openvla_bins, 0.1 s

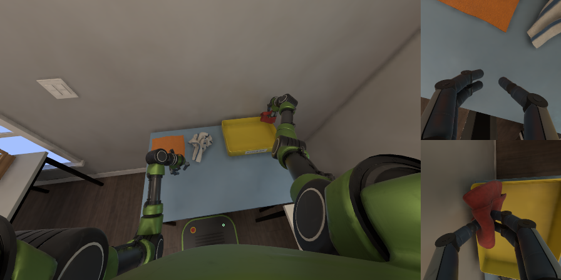R 427 -186 1009, 5 38 92, 19 91 -38, 9, tips 0 -20 145, 12 7 146, -12 6 146. L -177 179 836, 0 55 83, 92 -33 22, 26, tips 0 22 145, 12 -21 146, -12 -21 147. Base. Head -8 56. Camera 1705, 0 -56 -83

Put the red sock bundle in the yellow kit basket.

129 139 136 129 132 126 1 128 128 128 128 128 128 128 128 128 128 128 128 128 128 128 52 128 128 128 128 128 128 128 128 128 128 128 128 128 128
